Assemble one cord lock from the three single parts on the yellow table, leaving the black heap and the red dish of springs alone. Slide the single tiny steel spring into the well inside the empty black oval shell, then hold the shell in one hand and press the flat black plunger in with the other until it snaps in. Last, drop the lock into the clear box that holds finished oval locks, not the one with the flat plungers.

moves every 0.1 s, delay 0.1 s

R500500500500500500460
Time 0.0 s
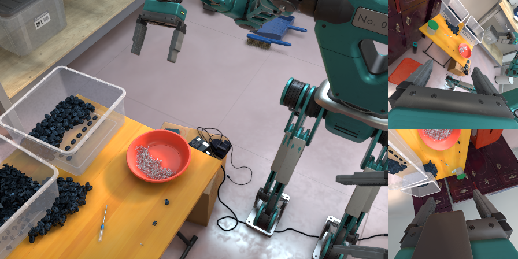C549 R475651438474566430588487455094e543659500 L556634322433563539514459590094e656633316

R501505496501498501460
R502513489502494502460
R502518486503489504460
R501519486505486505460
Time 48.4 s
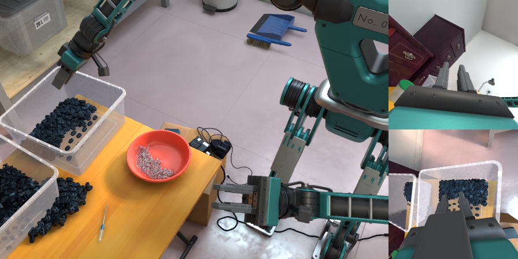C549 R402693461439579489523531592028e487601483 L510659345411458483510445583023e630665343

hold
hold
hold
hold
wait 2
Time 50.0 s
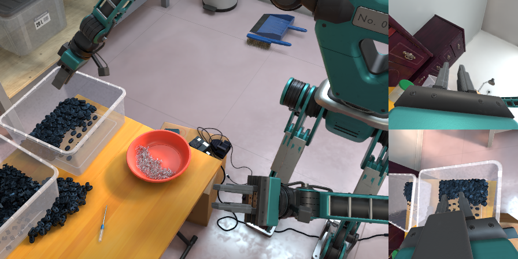C549 R402693461439579489523531592028e487601483 L510659345411458483510445583023e630665343

hold
hold
hold
hold
hold
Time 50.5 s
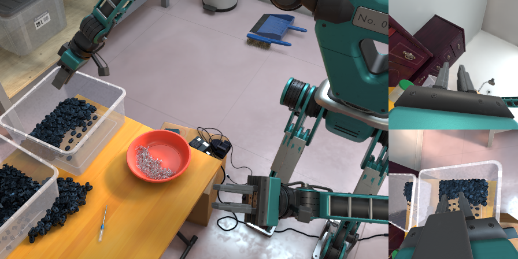C549 R402693461439579489523531592028e487601483 L510659345411458483510445583023e630665343

hold
hold
hold
hold
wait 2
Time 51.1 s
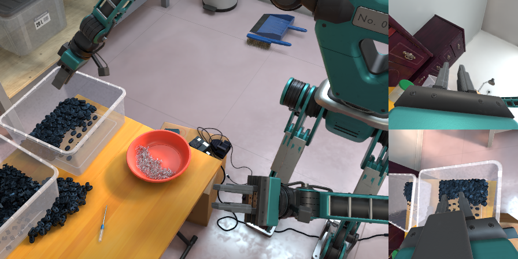C549 R402693461439579489523531592028e487601483 L510659345411458483510445583023e630665343

hold
hold
hold
hold
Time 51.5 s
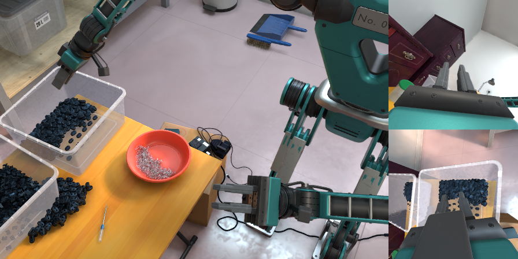C549 R402693461439579489523531592028e487601483 L510659345411458483510445583023e630665343

hold
hold
hold
hold
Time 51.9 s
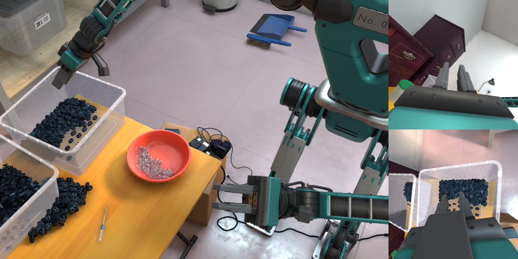C549 R402693461439579489523531592028e487601483 L510659345411458483510445583023e630665343

hold
hold
hold
hold
hold
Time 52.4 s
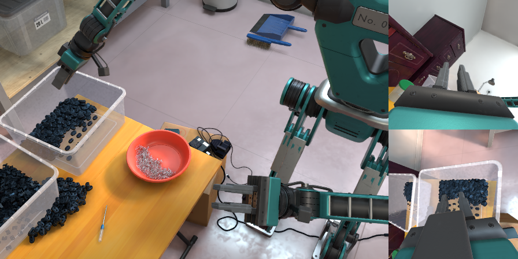C549 R402693461439579489523531592028e487601483 L510659345411458483510445583023e630665343

hold
hold
hold
hold
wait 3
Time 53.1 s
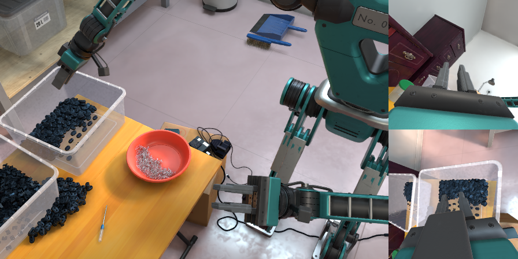C549 R402693461439579489523531592028e487601483 L510659345411458483510445583023e630665343

hold
hold
hold
hold
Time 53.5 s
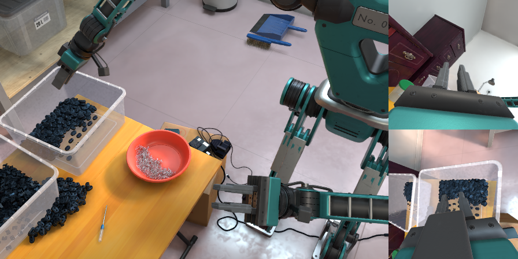C549 R402693461439579489523531592028e487601483 L510659345411458483510445583023e630665343

hold
hold
hold
hold
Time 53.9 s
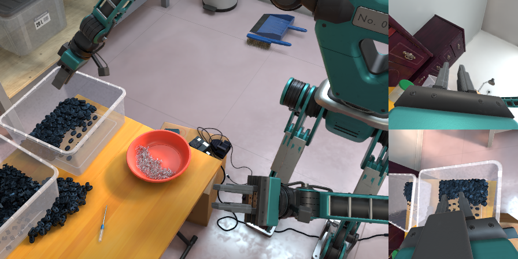C549 R402693461439579489523531592028e487601483 L510659345411458483510445583023e630665343

hold
hold
hold
hold
hold
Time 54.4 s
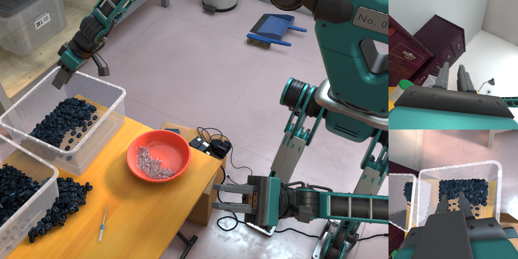C549 R402693461439579489523531592028e487601483 L510659345411458483510445583023e630665343

hold
hold
hold
hold
